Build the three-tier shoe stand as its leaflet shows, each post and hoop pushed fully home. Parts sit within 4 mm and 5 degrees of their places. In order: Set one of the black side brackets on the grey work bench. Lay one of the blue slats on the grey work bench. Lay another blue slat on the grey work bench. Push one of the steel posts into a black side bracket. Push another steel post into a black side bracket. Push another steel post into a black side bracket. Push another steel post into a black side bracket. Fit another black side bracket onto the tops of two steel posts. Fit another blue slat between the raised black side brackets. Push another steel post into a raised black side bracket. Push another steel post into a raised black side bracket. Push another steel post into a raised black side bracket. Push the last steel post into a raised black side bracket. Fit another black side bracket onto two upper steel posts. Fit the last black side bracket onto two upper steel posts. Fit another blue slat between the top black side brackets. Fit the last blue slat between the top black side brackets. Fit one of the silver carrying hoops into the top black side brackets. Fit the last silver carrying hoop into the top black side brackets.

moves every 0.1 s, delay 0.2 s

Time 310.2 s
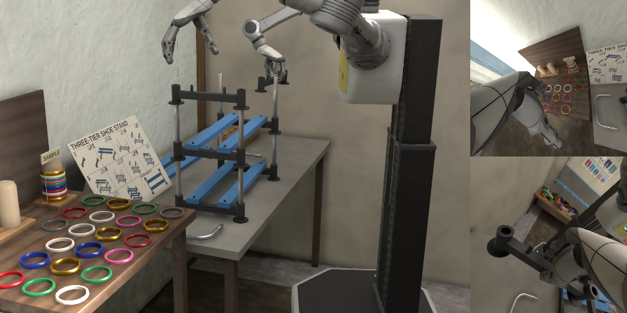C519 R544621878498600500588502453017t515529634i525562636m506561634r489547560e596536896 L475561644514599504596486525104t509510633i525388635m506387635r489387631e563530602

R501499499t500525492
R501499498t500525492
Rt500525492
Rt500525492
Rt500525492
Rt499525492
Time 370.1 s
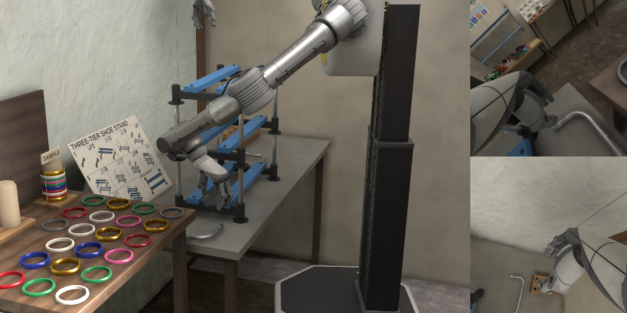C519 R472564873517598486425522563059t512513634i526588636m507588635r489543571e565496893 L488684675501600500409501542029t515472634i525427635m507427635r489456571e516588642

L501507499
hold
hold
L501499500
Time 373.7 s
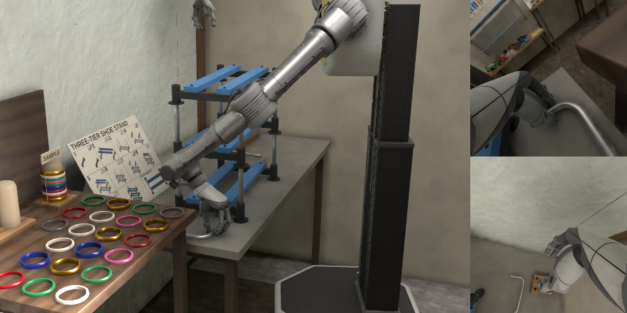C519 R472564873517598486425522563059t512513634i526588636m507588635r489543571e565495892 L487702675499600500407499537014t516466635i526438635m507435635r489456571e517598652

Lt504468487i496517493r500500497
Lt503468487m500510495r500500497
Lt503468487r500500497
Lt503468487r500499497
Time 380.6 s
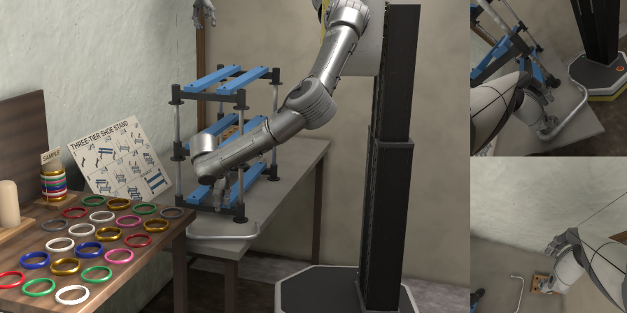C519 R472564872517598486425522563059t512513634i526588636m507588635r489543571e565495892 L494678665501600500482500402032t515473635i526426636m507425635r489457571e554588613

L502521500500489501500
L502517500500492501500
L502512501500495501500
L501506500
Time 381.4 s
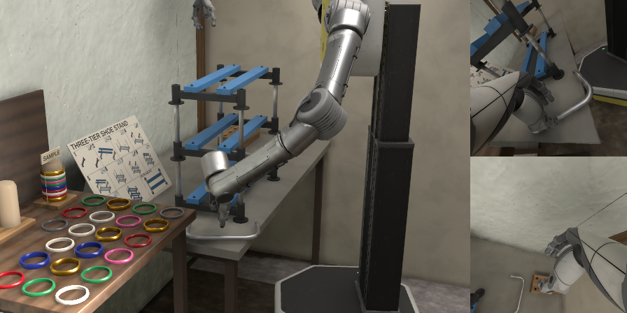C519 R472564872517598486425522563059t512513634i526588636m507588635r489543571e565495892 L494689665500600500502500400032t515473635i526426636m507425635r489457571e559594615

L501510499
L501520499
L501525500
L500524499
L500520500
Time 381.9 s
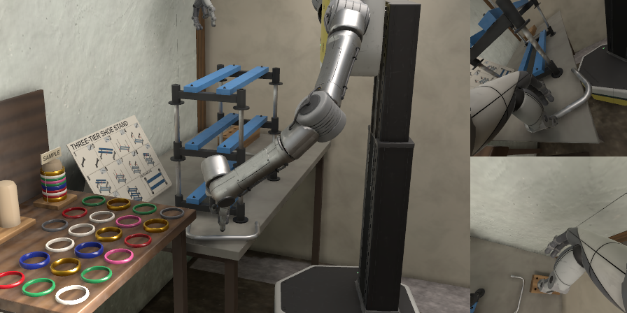C519 R472564872517598486425522563059t512513634i526588636m507588635r489543571e565495892 L494696665500600500502500400032t515473635i526426636m507425635r489457571e558599619

L501514500500501501500
L501507500
L501502500
Lt501495500i500505500m500503500
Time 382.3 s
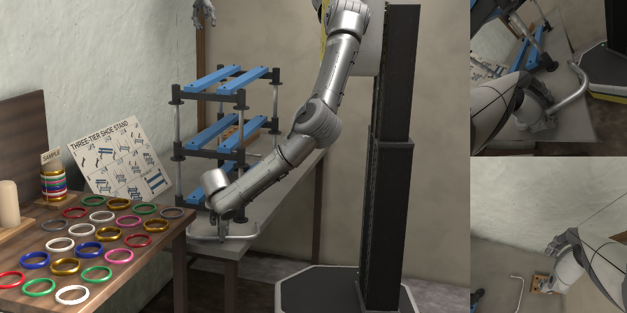C519 R472564872517598486425522563059t512513634i526588636m507588635r489543571e565495892 L494702665500600501501501400032t515474635i526426636m507425635r489457571e557603622

Lt501494500i500506500m500505500
Lt501493500i500506500
Lt501493499i500506499m500505500
Lt501492499i500506499m500505500
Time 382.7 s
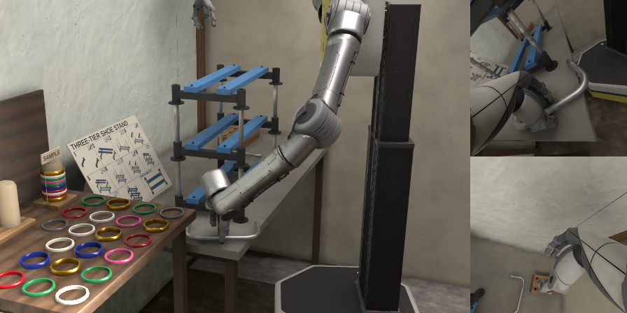C519 R472564872517598486425522563059t512513634i526588636m507588635r489543571e565495892 L494702664500600500501500400025t515472635i526431636m507430635r489457571e557603622

L501502501t501492499i500501500m500505500
Lm500505500
Lt501492499i500498500m500505500
Lm500501500
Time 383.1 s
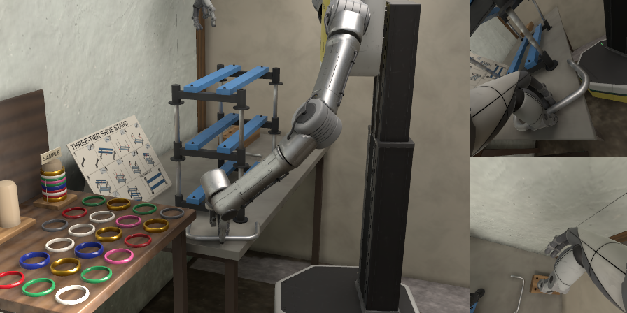C519 R472564872517598486425522563059t512513634i526588636m507588635r489543571e565495892 L494702664500600499501499400018t515469635i526435635m507435635r489457571e557603622

Lt501492500m500499500
Lt501492498i500502499m500503498
Lt502481494i499508498m499509496r500500497
Lt503470488i498513496m499514494
Lt503469487i498513496m499516493r500500497
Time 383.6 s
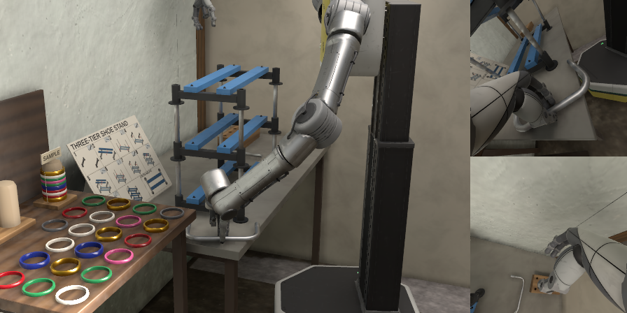C519 R472564872517598486425522563059t512513634i526588636m507588635r489543571e565495892 L494702664500600499501499400014t516466635i526435635m507437635r489457571e557603622

L501498501t503469487r500500497
L501492501t503469487r500500497
L501486500t503470487m497516492r500500497
L501484500t503470487i497512495r500499497
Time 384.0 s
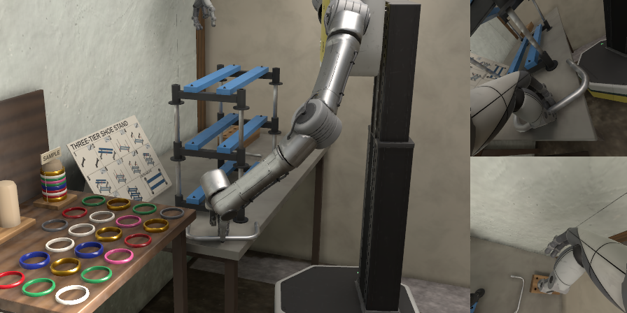C519 R472564872517598486425522563059t512513634i526588636m507588635r489543571e565495892 L494702665500600500501500400010t516463634i526438635m509438635r489457567e557602622

L501487500t503471488m497518491r500499497
Lt503471488r500499497
Lt503471488i498514494m500517491
Lt502471488r500499498
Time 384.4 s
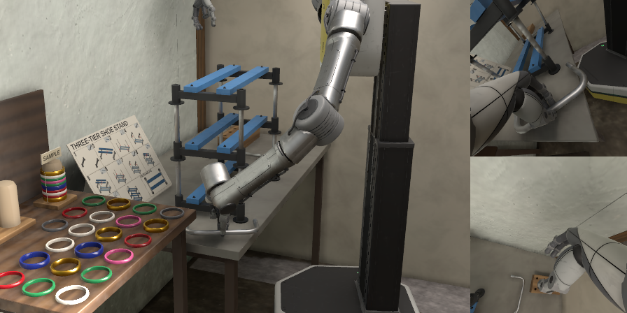C519 R472564872517598486425522563059t512513634i526588636m507588635r489543571e565495892 L494697665500600500501500400009t516463634i525436635m504438636r489456563e558599619

L501499500t502471488
L501492500500501501500t502471488r500498499
L502480499500504504500t502471488
L501467498501507508500t502471488
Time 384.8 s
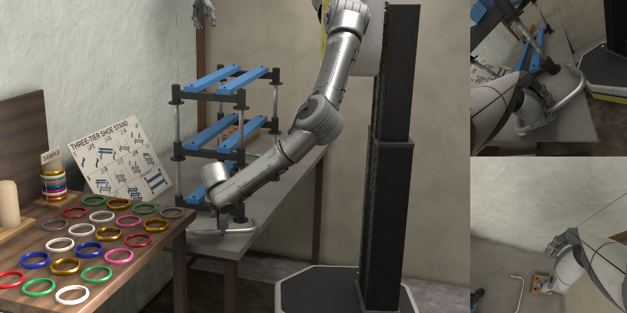C519 R472564872517598486425522563059t512513634i526588636m507588635r489543571e565495892 L494697665500600500501500400009t516463634i525436635m505438636r489454561e558599618

L502458498502510510500t501471488
L501454497502512512500t501472488
L500455497502513513500t501472488
L500459496502514513500t501472488
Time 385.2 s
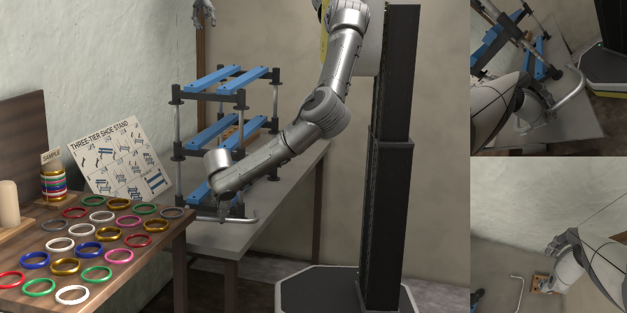C519 R472564872517598486425522563059t512513634i526588636m507588635r489543571e565495892 L494682664487599502489500401009t516463634i525437635m505438636r489453560e563588610

L499461495502514513500t501472488
L498463495502513513500t500472488
L498465494502513513500t500472488
L498467493502513513500t500472488
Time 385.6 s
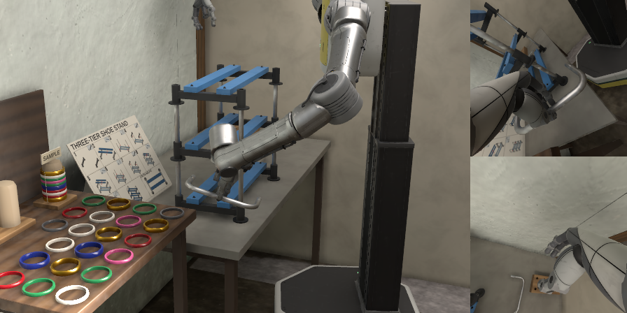C519 R472564872517598486425522563059t512513634i526588636m507588635r489543571e565495892 L493664663469595508469498405009t516463634i525437635m505438635r489453560e568578604

L497468493502514513500t500472488
L497469494502514513500t500472488
L497470493501513513500t499472489e508491496
L496471492501513513500t499472489m500517491
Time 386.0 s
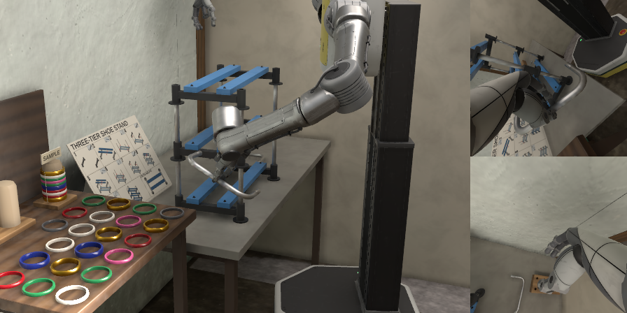C519 R472564872517598486425522563059t512513634i526588636m507588635r489543571e565495892 L490650660453587518452492413009t516463634i525437635m505438635r489453560e572572601

L496472492502514513500t499472489
L496472492502514513500t499472489
L495473492501513513500t499472489
L495473492501513513500t499472489
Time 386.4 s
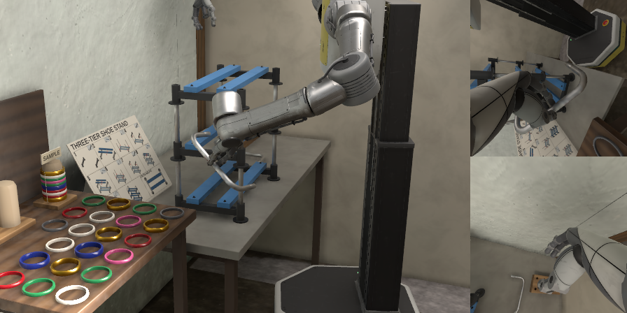C519 R472564872517598486425522563059t512513634i526588636m507588635r489543571e565495892 L488637657442576531437483424010t516463634i525437635m506438635r489453560e576568599

L495474491502513513500t499472489
L494474491502514513500t498472489
L494474492501514513500t498472489
L494474493501513513500t498472489
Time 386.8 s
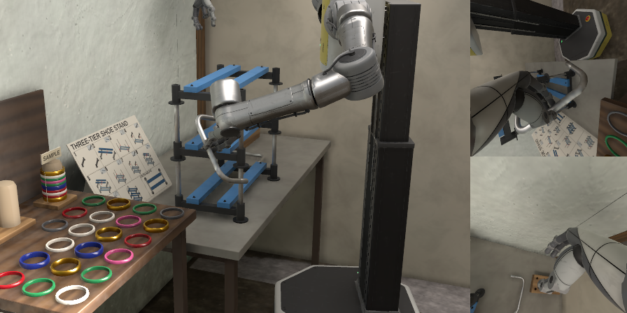C519 R472564872517598486425522563059t512513634i526588636m507588635r489543571e565495892 L485625654436563544428471437010t516463634i525437634m506438635r489453560e577565598

L494474495501513513500t498472489
L495474496501514513500t498472489
L495473498502514512500t498472489
L495473500502513512500t498472489
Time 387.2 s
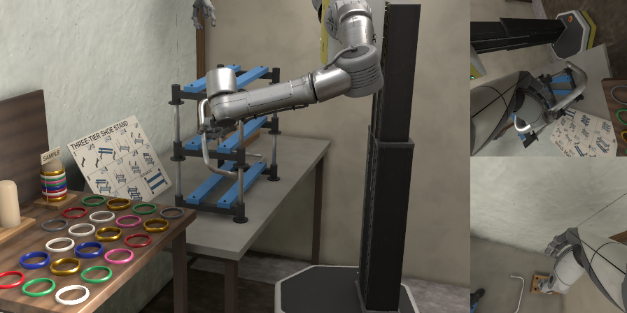C519 R472564872517598486425522563059t512513634i526588636m507588635r489543571e565495892 L482614652436550558423457452010t516463634i525437634m506438635r489453560e577563598

L495473501501513513500t497472489
L496480501501510510500t497472489
L499489501501505505500t497472489
Lt497472489
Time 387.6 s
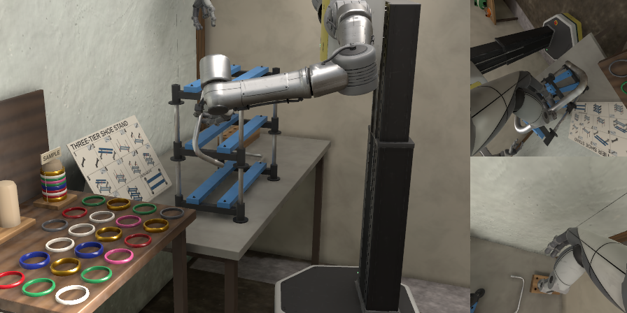C519 R472564872517598486425522563059t512513634i526588636m507588635r489543571e565495892 L480602652441537571424444467010t516464634i525437634m506438635r489453560e574563598

Lt497472489
Lt497472489
L501499501t496472489
L501497501500501501500t496472489
L499489503500506505500t496472489
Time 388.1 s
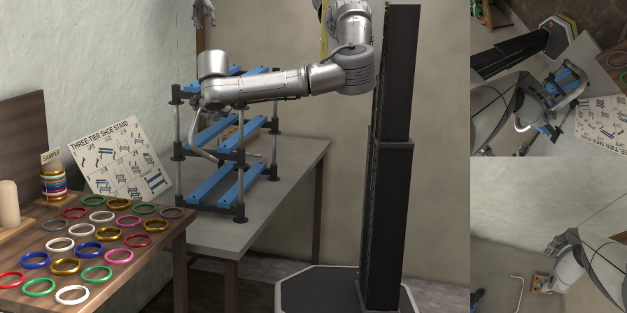C519 R472564872517598486425522563059t512513634i526588636m507588635r489543571e565495892 L480601652442535573425443468010t516464634i525437634m506438635r489453560e574563598

L497479505501511510500t496472489
L497474508501514513500t496473489m499517490
L497474510501514513500t496473489
L497474512501514513500t496473489m501518490
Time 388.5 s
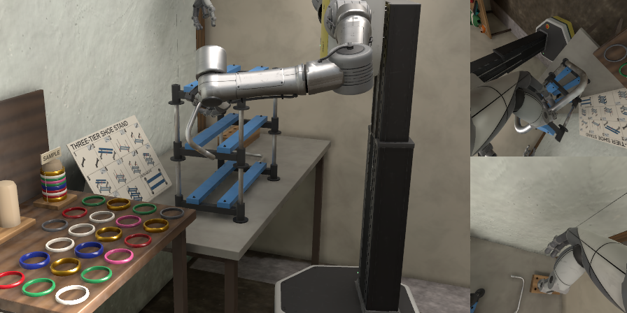C519 R472564872517598486425522563059t512513634i526588636m507588635r489543571e565495892 L479595654447529580428435476010t516464634i525437634m506438635r489453560e571563599

L498475514501514512500t495472489
L498476516501514512500t495472489m505517491
L499477518502514513500t495471489
L500477519502514513500t494471488
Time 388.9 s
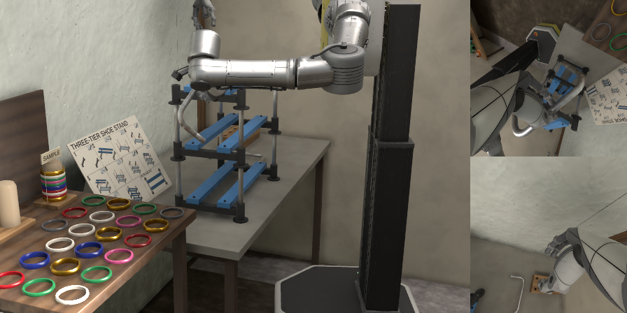C519 R472564872517598486425522563059t512513634i526588636m507588635r489543571e565495892 L478584660460520590437423489009t516464634i525437634m501441634r489453560e565563600

L500477520501514513500t494471488i498513494m505517490
L500478522501514513500t494471488
L500479524502514512500t493471488
L501480526501514512500t493470488i499512495m503516491
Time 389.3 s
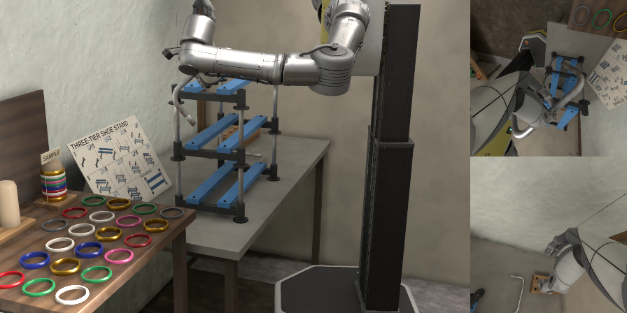C519 R472564872517598486425522563059t512513634i526588636m507588635r489543571e565495892 L478574668477512597452412500009t516465634i524438634m502441634r489453560e558564602

L501480527501513513500t493470488
L502480529501514513500t493470488
L502480530501514512500t493470488
L502480533501514512500t493470487
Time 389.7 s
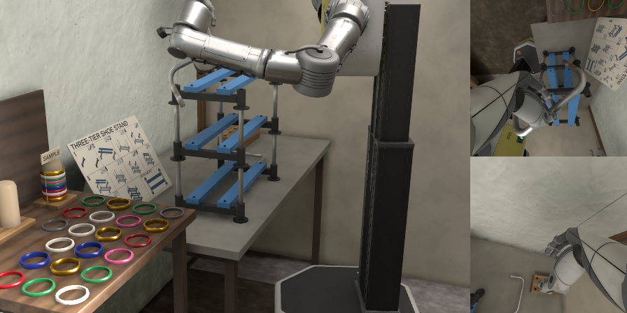C519 R472564872517598486425522563059t512513634i526588636m507588635r489543571e565495892 L478565681499508600472404507009t516465634i525438634m503441634r489453560e549565606

L502480535501514512500t493470487
L502483538501513512500t493470487i498512495
L503489540501513512500t493470488
L503501535501512511500t493470488
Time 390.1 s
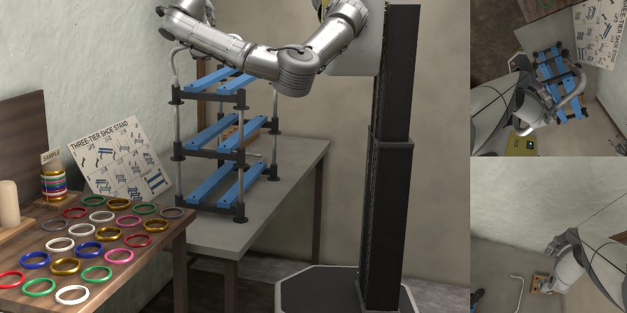C519 R472564872517598486425522563059t512513634i526588636m507588635r489543571e565495892 L479558694516508598489401510009t516465634i525438634m503441634r489453560e536566612

L503513528501510509500t493470488
L502518516501506506500t493470488
L501516505500504504500t493470488
L501510500500502502500t493470488
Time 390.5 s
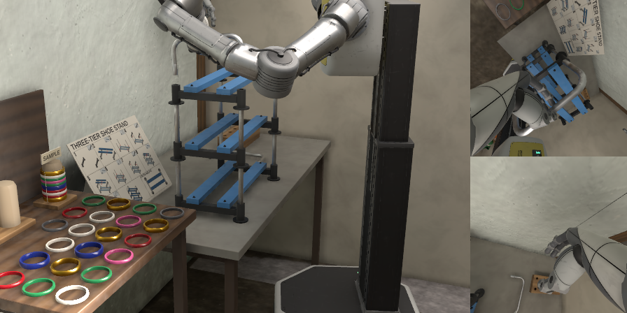C519 R472564872517598486425522563059t512513634i526588636m507588635r489543571e565495892 L480560708531511595506401510009t516465634i525439634m503441634r489453560e529570618

L501504499t493470488i498513495
Lt493470488m503515492
Lt493470488
Lt493470488m500514493
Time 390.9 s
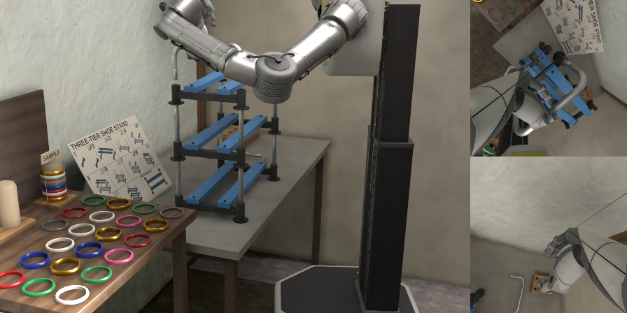C519 R472564872517598486425522563059t512513634i526588636m507588635r489543571e565495893 L480564709533511594508401509009t516465634i525439634m503441634r489453560e529572619

Lt493469487i498510495m496509496
Lt493469487m497510495
L502502500500502497500t493470487m499513493
L502504500500503494500t492471488
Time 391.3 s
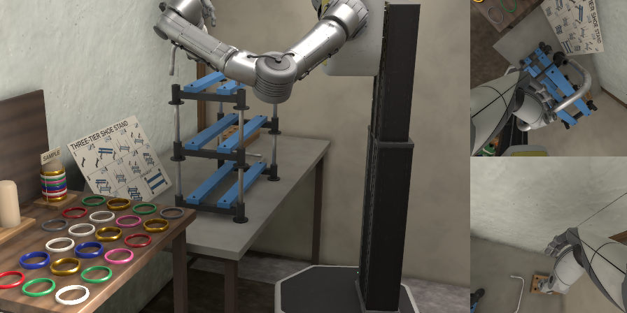C519 R472564872517598486425522563059t512513634i526588636m507588635r489543571e565495893 L480564709533512594508401509009t516465634i525439634m507439635r489453560e529572619

L502506500501503492500t492472488
L502506500501503491500t492471488
L502507500500503493500t493471488
L501507500500502496500t493471488
